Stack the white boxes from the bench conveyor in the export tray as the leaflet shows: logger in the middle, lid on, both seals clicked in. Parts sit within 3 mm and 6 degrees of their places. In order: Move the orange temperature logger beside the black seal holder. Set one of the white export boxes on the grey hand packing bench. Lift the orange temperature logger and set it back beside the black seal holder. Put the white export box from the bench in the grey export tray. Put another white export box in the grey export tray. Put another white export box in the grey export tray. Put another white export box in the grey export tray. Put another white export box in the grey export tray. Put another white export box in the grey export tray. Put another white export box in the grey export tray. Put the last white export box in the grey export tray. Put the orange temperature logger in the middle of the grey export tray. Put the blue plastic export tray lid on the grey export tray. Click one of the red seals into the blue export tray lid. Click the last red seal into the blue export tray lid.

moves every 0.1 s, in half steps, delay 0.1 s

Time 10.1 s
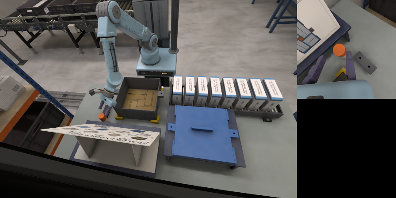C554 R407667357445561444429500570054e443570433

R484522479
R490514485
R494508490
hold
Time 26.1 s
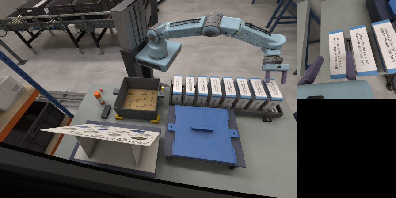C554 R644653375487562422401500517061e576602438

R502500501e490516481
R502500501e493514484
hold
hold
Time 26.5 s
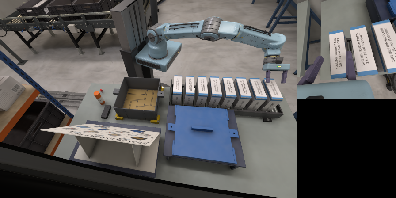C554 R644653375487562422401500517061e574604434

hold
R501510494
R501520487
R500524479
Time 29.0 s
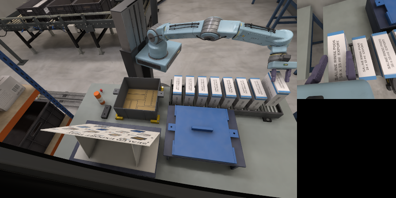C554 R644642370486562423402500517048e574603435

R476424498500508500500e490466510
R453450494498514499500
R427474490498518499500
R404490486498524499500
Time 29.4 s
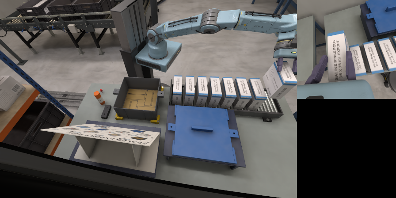C554 R638626369482562423403500523048e571595436

R395496486501528498500
R391500488501530498500e434456474
R387498488498530499500
R387500488498530499500
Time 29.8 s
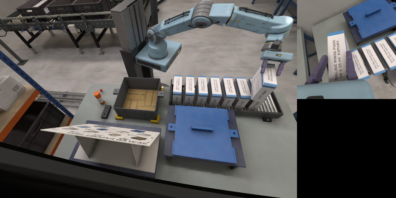C554 R616625366468562428409501542048e557583431

R389500489501530498500
R390500487501530498500e439470486
R387498488498530499500e437474485
R389498489498530499500
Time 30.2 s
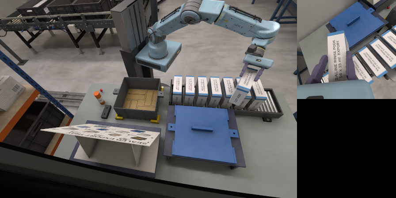C554 R595625363455562435419502558048e543575428

R391498488498530499500
R390500487498530499500
R389500489498528499500e442482492
R392498491500528500500e442486492
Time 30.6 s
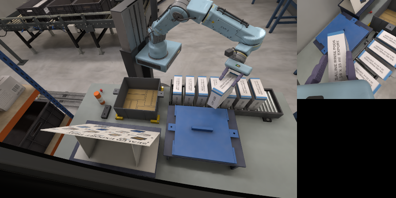C554 R568625360441561448436503577048e531570426

R390498490500530500500e447488492
R393502489498530499500
R395506490498528499500
R393510489498528499500
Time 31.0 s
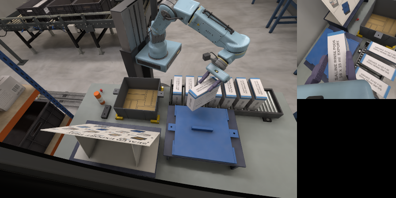C554 R547625358432562460452503587048e519567425

R396512488498528499500e450502490
R393514489497530501500e448506486
R395516490497528501500e451508488
R395516490500528500500e453508489
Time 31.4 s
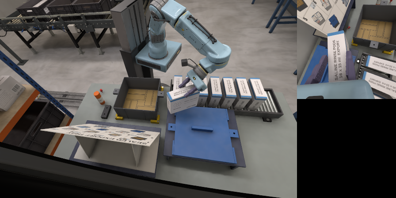C554 R521628355425562477474505597048e508567423

R393514489500528500500e453512489
R395512490497528501500e456514488
R401514491497528501500e459516488
R413512491498524499500
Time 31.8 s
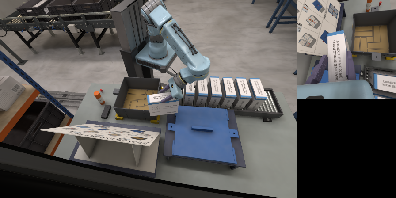C554 R497632353421562493495505600048e497570420

R430510494500518500500
R445506496499514502500
R459506495499512502500
R470504496500508500500
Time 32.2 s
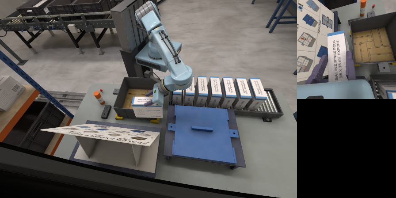C554 R481634351421562505511506599048e491573418

R478502499498506499500
R485500498497504501500
R492500498499502502500
hold
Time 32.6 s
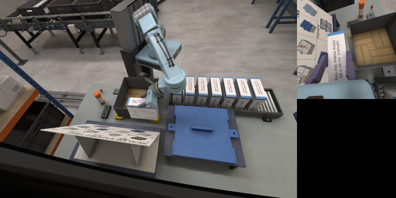C554 R476635350422562509516506599048e489574417

R499498502
hold
R500498500
R501500498
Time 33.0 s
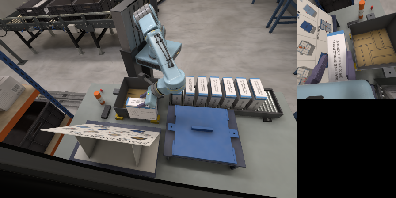C554 R475635350422561509516506598048e489574417

R497512494
R492528491496500500500e486518488
R493546492493500500500e481524485
R498560496490500501500e482528483
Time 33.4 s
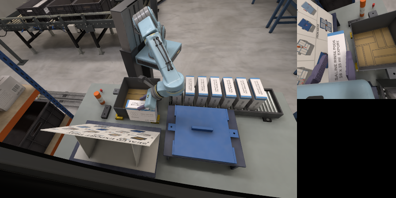C554 R474639349422562508516508598048e488576416

R500572500487500502500
R500578500487500502500
R501576503487500502500
R501572503485500503500e485534482
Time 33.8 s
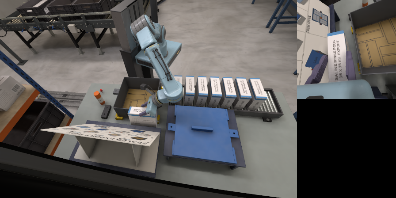C554 R474656349421561503516517597048e484583412

R501556498487500502500e486532485
R500540496
R501524494497500501500
R500510496
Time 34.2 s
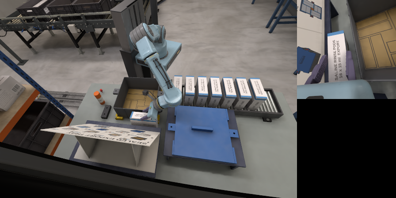C554 R474667348420560499516523596048e482590408

hold
R500500500
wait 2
R500506496
R500514493
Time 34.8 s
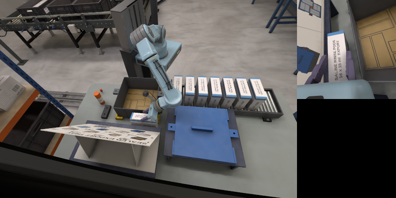C554 R474668348420560499516524596048e482591407

R499514490
R500508493
R499506497
hold
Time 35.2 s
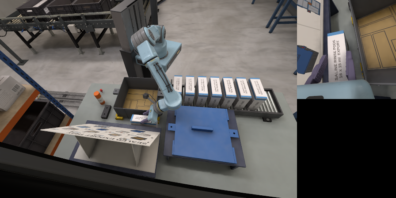C554 R474671346420560499516524596048e483594406

R496500500
R492498502
R489498503500500500500
R487498502503502499500
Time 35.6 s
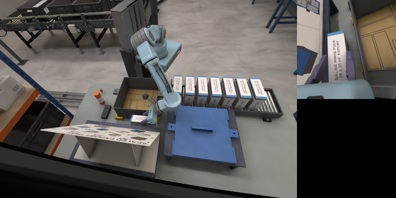C554 R473672346420560499516524596048e483594406

R487498502
R487498502503502499500
R486496504504502500500
R485496503504502500500
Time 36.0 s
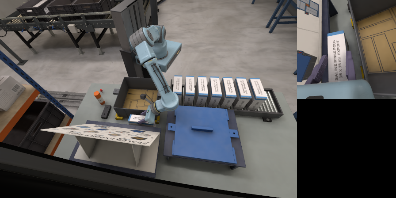C554 R470671346420561501518521596048e481594406

R482496503503502499500
R482496503503502499500e483502502
R479498504503502499500e482502503
R479500504
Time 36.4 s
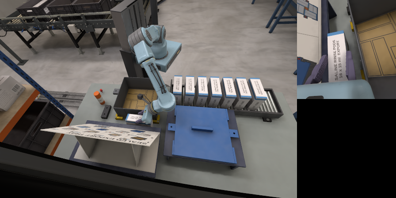C554 R466671347421561504519518597048e479594406

R481498505500502500500
R484496504
R486498504500502500500
R492498502
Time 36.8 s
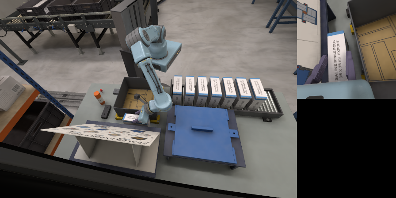C554 R462671348421561506520517596048e476594407

hold
hold
R500498500
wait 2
R500492500502500501500
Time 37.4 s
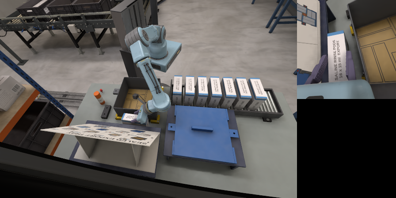C554 R460671348421561507521517596048e476593408

R499484502504498500500
R488476505510498499500
R473474507513496498500
R449470512513496498500
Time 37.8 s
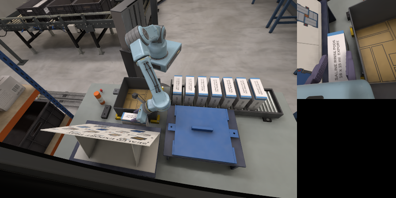C554 R459668349421561508520512597048e476592408

R429470519513496498500e458478524
R409474521510498499500e446482529
R398480520507498500500e446486529
R396488520505498499500e447492527
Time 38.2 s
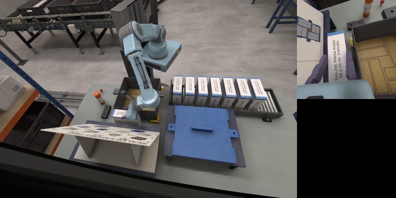C554 R444662352422562512517503598048e468587413

R394492519e447498527
R392496518e447502527
R395496518e448506526
R393498521e448508526
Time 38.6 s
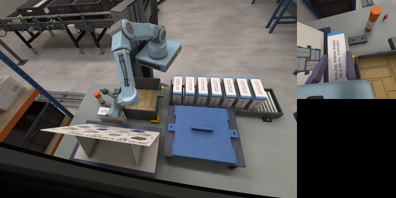C554 R421660356422562513517500599048e456587419

R393500521e451512525
R395502525e453512526
R397502530e451512529
R404502539e453508533
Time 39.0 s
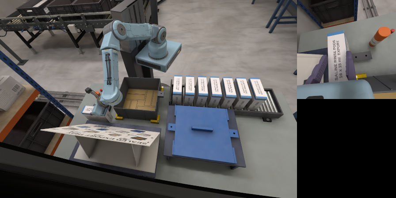C554 R397661361422562513517500599048e445589425

R412504544e457504535
R424510544e460506533
R439516541e465508528
R460526533
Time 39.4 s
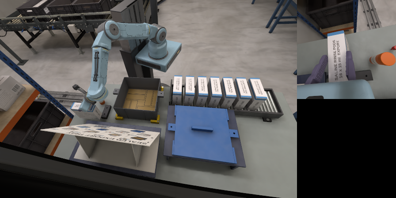C554 R378662370422561513517500599048e435591432

R475530523
R486528513
R492526509
R498518503
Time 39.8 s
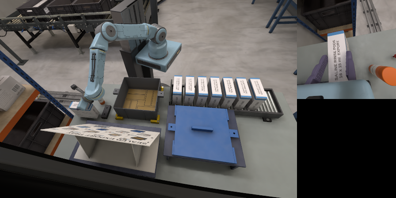C554 R371668375422561513516500599048e431594435

R500510500
R501504498
R500504500
hold
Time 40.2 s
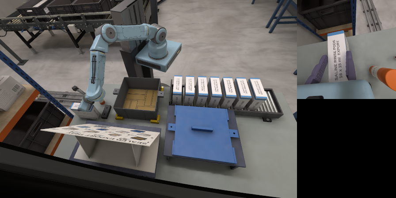C554 R370672376422561513517500599048e430596434

hold
R500502500501500498510
hold
hold
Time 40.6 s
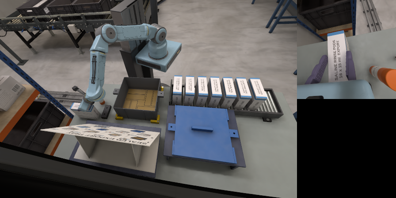C554 R370672376422561513517500599050e430596434

hold
R500492500
R500480500
R511472509500504500500
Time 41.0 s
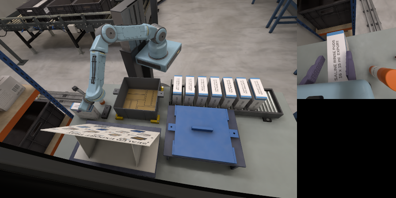C554 R370671376422562514517499599058e430596434

R530478524499508502500e509470512
R549486540501512503500e514464512
R562492552501518503500e520460509
R566496557500520504500e522462506
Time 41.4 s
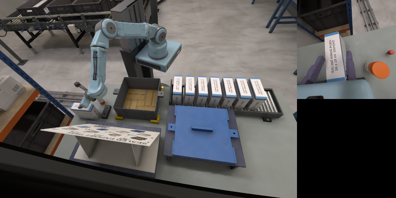C554 R376667381423561517522500598058e433589437

R565500556501518505500e523468504
R559500550502518504500e520474502
R549500540502516501500e515480502
R538500531502512501500e511486502
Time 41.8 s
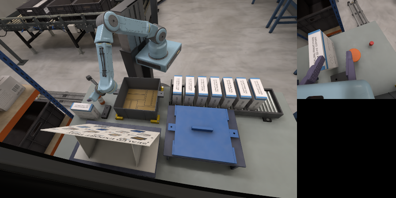C554 R390666392424558528534501594058e437582438

R526500522502508501500
R519500515502506501500
R512500511
R506500506500502500500
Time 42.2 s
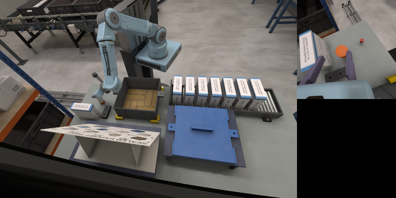C554 R396666398425557533541500591058e439579438

R503500502
hold
hold
hold
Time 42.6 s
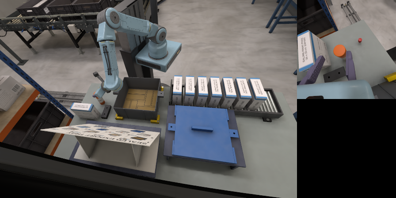C554 R397666398425557534541500591058e440579438

R482524503
R466546506
R465546508
R478530506
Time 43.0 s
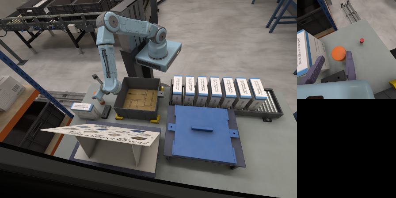C554 R392673399426557534541500591058e437583437

R488520505
R490514501e487514502
hold
hold
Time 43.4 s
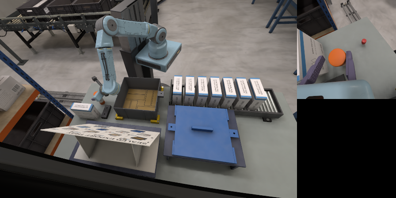C554 R390677400425557534541500591058e434587437

hold
hold
R500500500500500500460
R500500500500500500460
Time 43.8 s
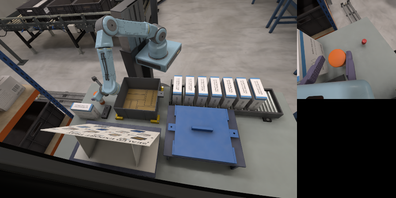C554 R390676400425557534541500591058e434587437

R500500500500500500460
R500500500500500500460
R501500498500500500462
hold
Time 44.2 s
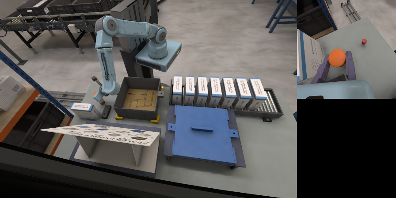C554 R390676400425557534541500591037e434587437

R500498500
R500484500
R500466500
R508448493498506499500
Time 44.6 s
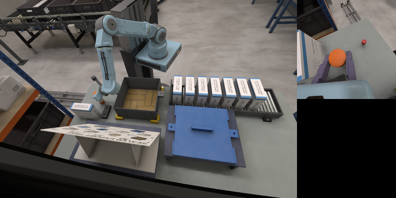C554 R390674400425557534541500591037e434586437

R519440488498514496500
R532442477497524494500e521480496
R541450468496532491500
R545458466494534490500
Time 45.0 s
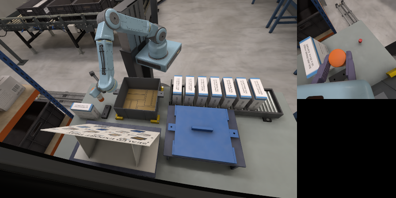C554 R395662396433561542553500585037e439580438

R548458465493534492500
R546456464492536493500
R547458463491536492500e522508474
R546460464491534492500e520510477
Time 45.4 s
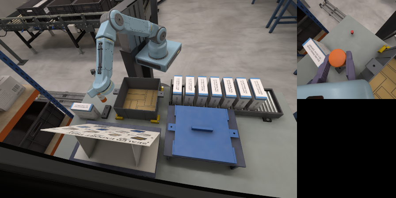C554 R405653388450568554573500568037e445580432

R546458464492534493500e524510475
R547462463491534495500
R547466463490536494500
R546474464489536496500
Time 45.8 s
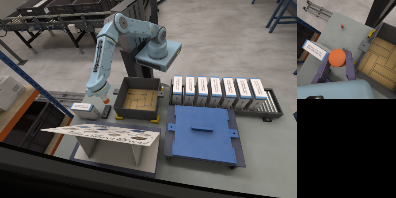C554 R416644380469574559588500547037e450582427

R547482463490534497500
R547492463490534497500
R546498460488534497500
R545502462488536497500
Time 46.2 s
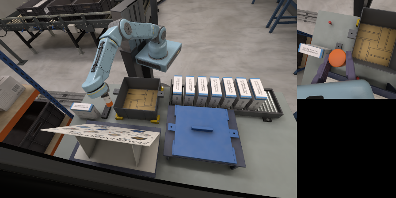C554 R427641372487580558598500522037e455586421

R545502462489534498500e504528481
R541506466491530499500
R536508470490526501500
R527512477493522500500
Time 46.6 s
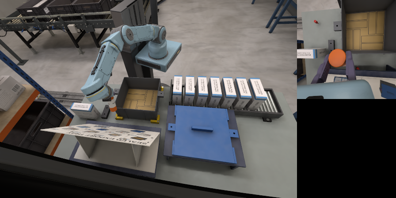C554 R436642364501585553600500497037e456592416

R522514483495516501500
R515516486496512500500
R511514488496508500500
R507510492497506501500
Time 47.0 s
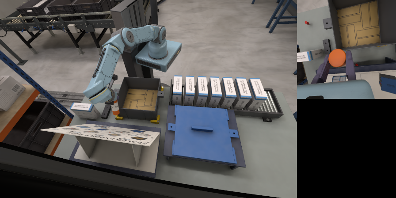C554 R440644361507587549599500487037e456594415

R505504496
hold
R500500500
hold
R500500500
